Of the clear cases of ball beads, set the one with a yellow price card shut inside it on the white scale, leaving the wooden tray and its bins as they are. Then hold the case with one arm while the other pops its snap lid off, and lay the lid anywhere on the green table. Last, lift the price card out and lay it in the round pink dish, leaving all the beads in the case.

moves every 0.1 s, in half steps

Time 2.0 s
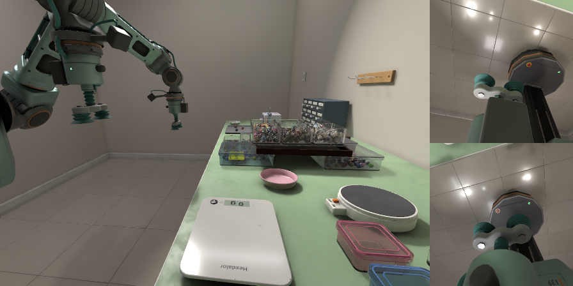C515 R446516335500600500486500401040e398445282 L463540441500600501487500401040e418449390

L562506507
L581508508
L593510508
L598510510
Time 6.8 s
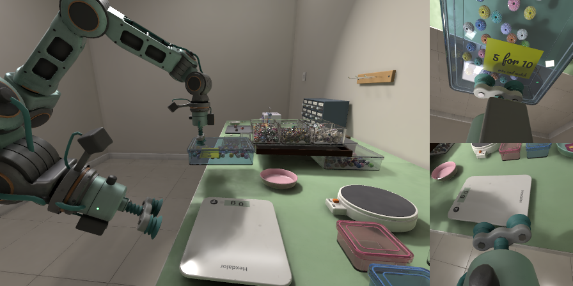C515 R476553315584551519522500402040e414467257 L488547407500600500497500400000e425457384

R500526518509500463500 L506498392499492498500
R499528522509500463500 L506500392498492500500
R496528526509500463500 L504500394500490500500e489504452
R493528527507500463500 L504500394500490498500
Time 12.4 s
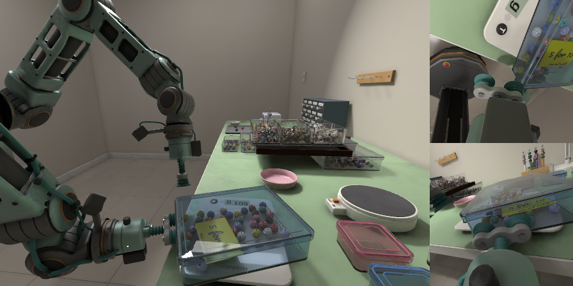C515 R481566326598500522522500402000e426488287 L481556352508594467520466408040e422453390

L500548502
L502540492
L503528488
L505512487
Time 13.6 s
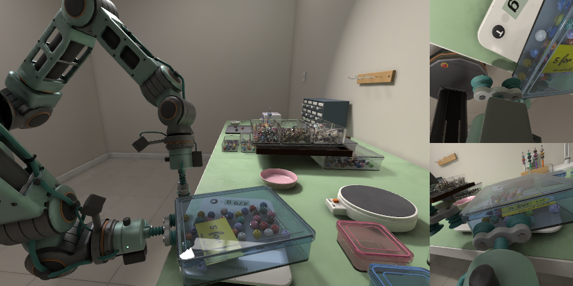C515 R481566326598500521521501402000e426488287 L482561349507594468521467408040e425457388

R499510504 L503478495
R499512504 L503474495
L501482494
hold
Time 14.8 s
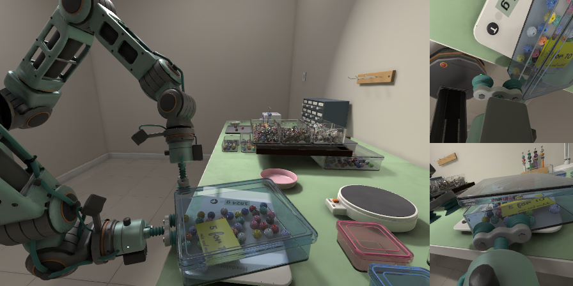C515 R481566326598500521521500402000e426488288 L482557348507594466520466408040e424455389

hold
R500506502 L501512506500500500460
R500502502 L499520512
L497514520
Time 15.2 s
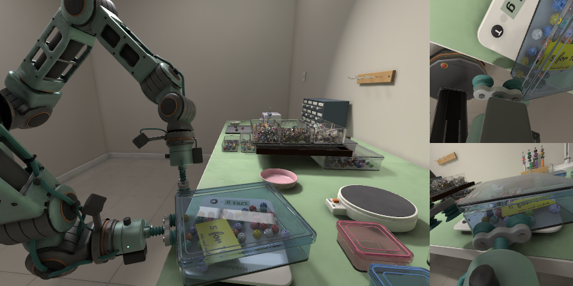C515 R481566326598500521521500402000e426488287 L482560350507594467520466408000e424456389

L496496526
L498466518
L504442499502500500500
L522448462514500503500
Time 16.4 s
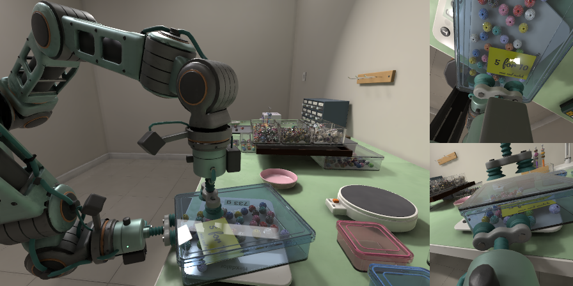C515 R481566326598500522522500402000e426488288 L498551323499600503522503402000e427476359

L505526497
L502528500
L502524500
L500514500
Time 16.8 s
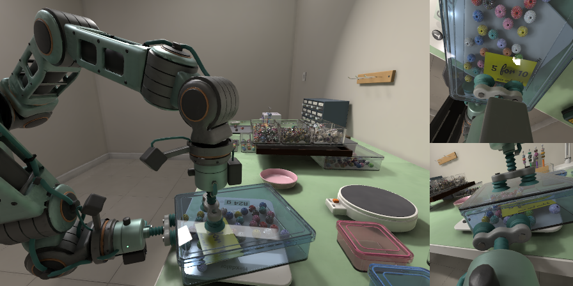C515 R481566326598500522522500402000e426488288 L498556323500600503522503402000e429479358

hold
hold
hold
L502486500
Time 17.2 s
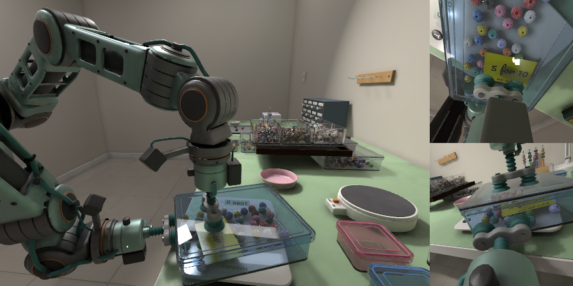C515 R481566326598500522522500402000e426488288 L498555323500600503522503402000e429479358

L503466505500498500500
L506462524500488500500
L508476543500474500500
L511490556500466500500
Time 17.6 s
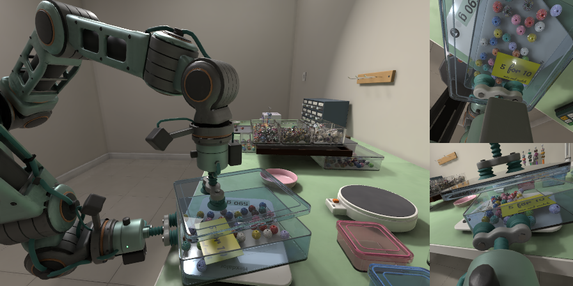C515 R481566326598500522522500402000e426488288 L499549329499600503534503406000e428475361

L512498561498464500500
L511502563498462500500
L513502565500462498500
L513502565500462498500
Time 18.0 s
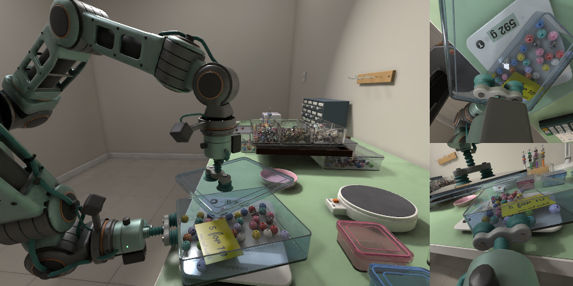C515 R481566326598500522522500402000e426488288 L501549342499600502559502419000e429471369

L511502563500462500500
L511502563500462500500
L511502563500462498500
L513502563500462498500
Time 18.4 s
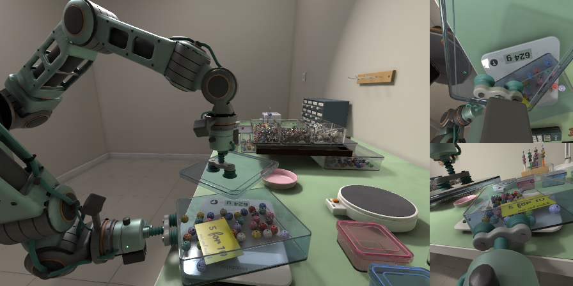C515 R481566326598500522522500402000e426488288 L503550356499600501580501439000e431468377

L513502563498462500500
L511504564498462500500
L511502564500462498500
L513502563500462498500
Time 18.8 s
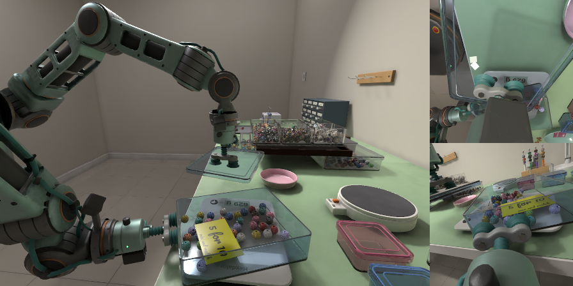C515 R481566326598500522522500402000e426488288 L506550370500600500594500465000e432467386

L512508559500462500500
L510524552500468500500
L508544543500476498500
L506566524500486498500
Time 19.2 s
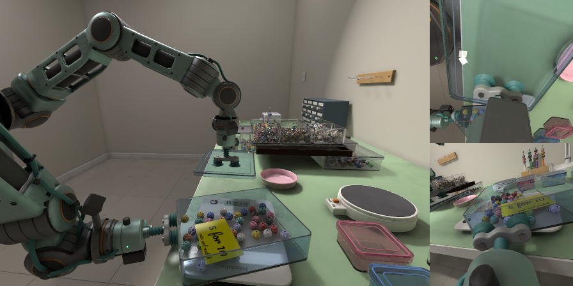C515 R481566326598500522522500402000e426488288 L507557380500600500599500486000e435470393

L502576509
L502562500
L500542498500500500500
L500528498
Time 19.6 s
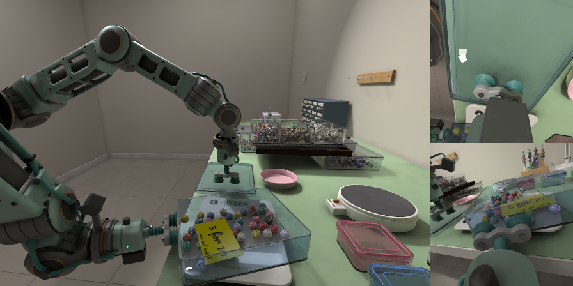C515 R481566326598500522522500402000e426488287 L508569380500600500599500487000e438477393

L500524500
hold
L502504500
hold
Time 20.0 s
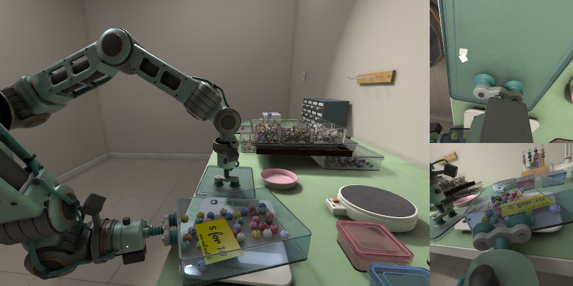C515 R481566326598500522522500402000e426488287 L508571380500600500599500487000e439479394

hold
hold
hold
L500500500
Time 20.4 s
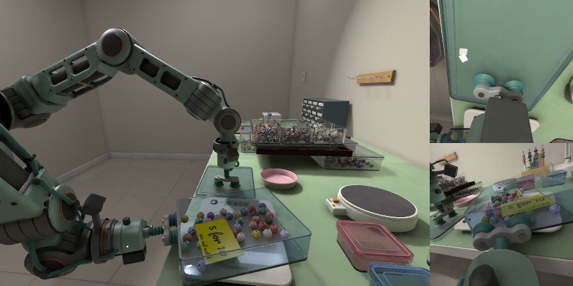C515 R481566326598500522522500402000e426488287 L508571380500600500599500487000e439479393

hold
hold
R502502500500500500530 L500502500500500500530
hold
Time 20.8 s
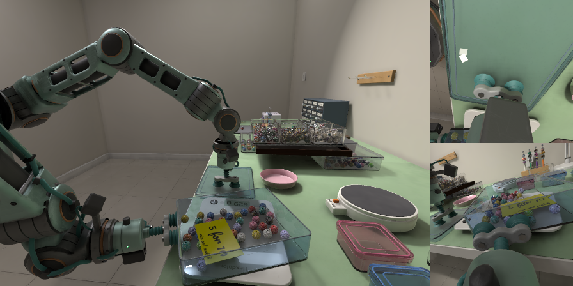C515 R481566326598501522522500402000e426488287 L507571380500600500599500487000e439479393

hold
hold
R500498500
L500498500
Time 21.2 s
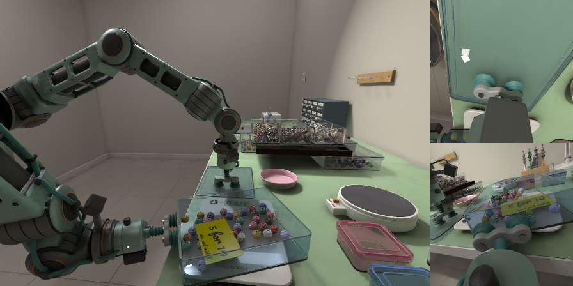C515 R481566326598501522522500402040e426488288 L508572380500600500599500487040e439479394

R498498500 L500496500
R486500497 L500480500
R471500493 L500458500
R455500491 L498432500
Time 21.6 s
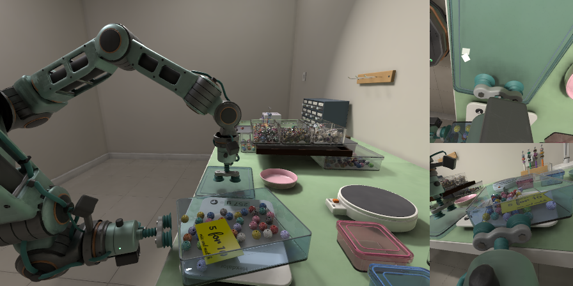C515 R477566325598501522522500402040e426488286 L508566380500600500599500487040e438476394

R445498488 L498412500
R453500488 L499404489
R467500492 L497410479500504500500
R482500498 L496440466500518500500
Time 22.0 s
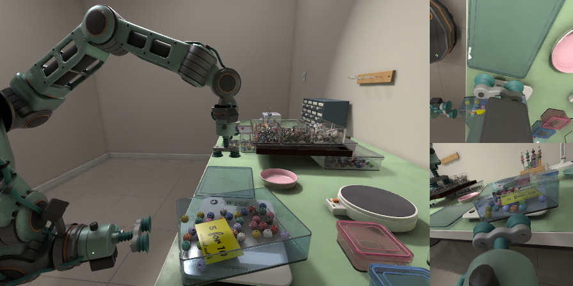C515 R468566323598501522522500402040e426488283 L507546377501600500599499484040e433466392

L495470455500530502500
R500500500 L493490445500536502500
L493498438500536500500
L492500434500536500500
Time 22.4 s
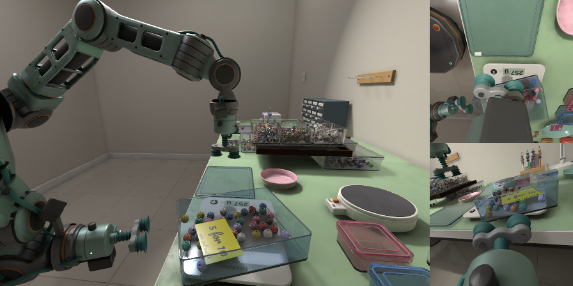C515 R468566323598501522522500402040e426488283 L506544365500600500591500459040e431465385

L492502434500536500500
L492502434500536500500
L492502434500538500500
L492502434500538500500
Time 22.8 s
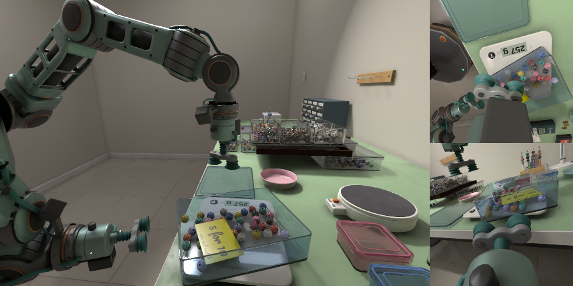C515 R468566323598501522522500402040e426488283 L504544351500600500576500435040e430467377

L492502434500536500500
L491502436498536500500
L489502436498536500500
L490500434500536500500
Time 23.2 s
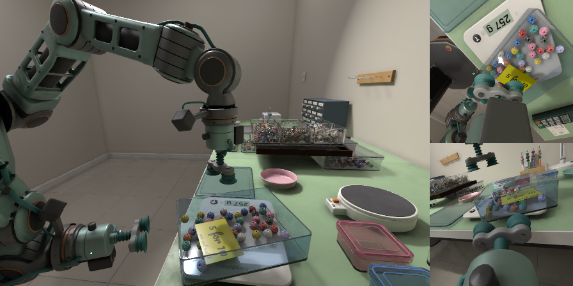C515 R468566323598501522522500402040e426488283 L502545336500600500556500417040e429470369

L492500434500536500500
L493502436500534500500
L494502443500532500500
R500500500 L493502455500526500500
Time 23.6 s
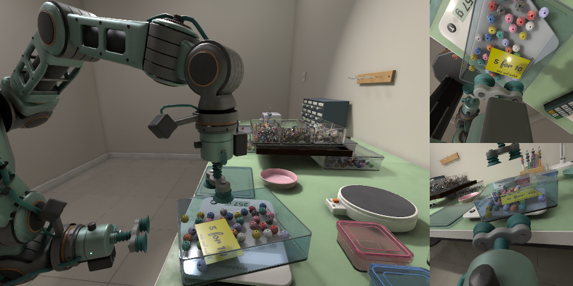C515 R468566323598501522522500402040e426488283 L500545323500600500534500406040e428475361

L496500468498518500500
L498500483
L499500496
L500500500500500500500
hold
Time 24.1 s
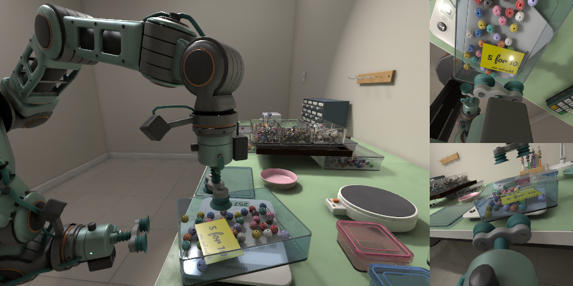C515 R468566323598501522522500402040e426488283 L500545320500600500528500404040e428477359

L500502500500500500460
L500518502
L500540502
L500562500
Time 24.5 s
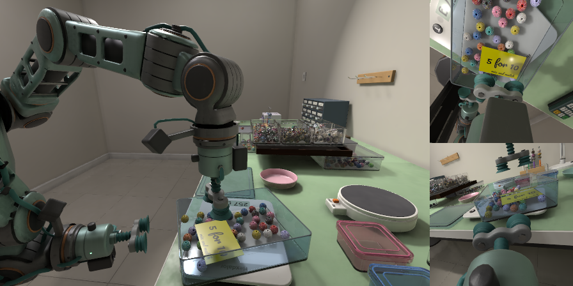C515 R468566323598500522522500402040e426488283 L500549320500600500528500404000e429479359

L500574500
L500564500
L500546500
L500530500500500500500
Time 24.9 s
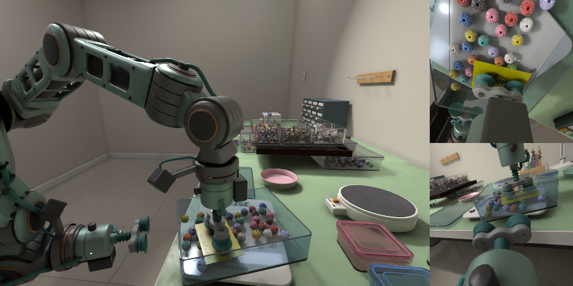C515 R468566323598501522522500402040e426488283 L500563320500600500528500404000e431485358

L498522500
L500510500
L500504500
hold
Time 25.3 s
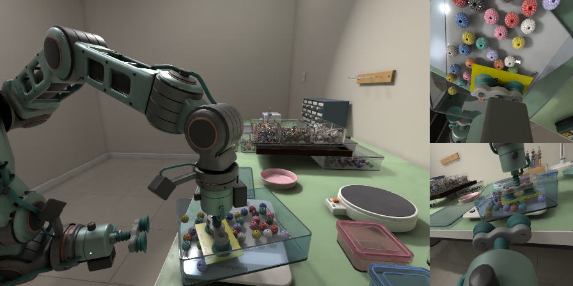C515 R468566323598500522522500402040e426488283 L500565320500600500528500404000e431487358

hold
L500482500
L500458502
L506434510498496500500
